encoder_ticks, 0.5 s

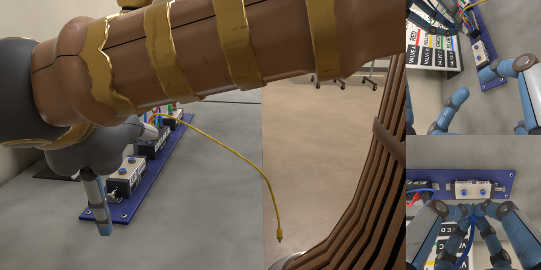R joints 2 63 -83 83 59 -88 32, 625 208 201, 7 8 -99, 69 72 10, 8, tips 0 -13 177, 13 0 177, 0 15 178, -15 -1 179. L joints 88 65 -106 87 130 -66 -7, 589 410 215, 21 -84 -49, -97 -23 -2, 28, tips 0 24 162, 142 0 161, 0 -23 163, -143 0 160. Torso joints 555. Base. Camera 359 854 414, 15 -91 -38, -99 -16 0
2071,2761,1106,2992,2715,1048,2415,8,0,-13,177,13,0,177,0,15,178,-15,-1,179,3054,2793,846,3033,3521,1297,1973,28,0,24,162,142,0,161,0,-23,163,-143,0,160,555,0,0,2048

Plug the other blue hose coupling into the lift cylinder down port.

2047,2745,1079,2896,2692,1077,2388,0,-1,6,165,-16,2,156,-2,-20,153,21,3,153,3057,2791,846,3035,3522,1299,1972,28,0,24,162,144,0,159,0,-23,163,-147,0,156,554,0,0,2048
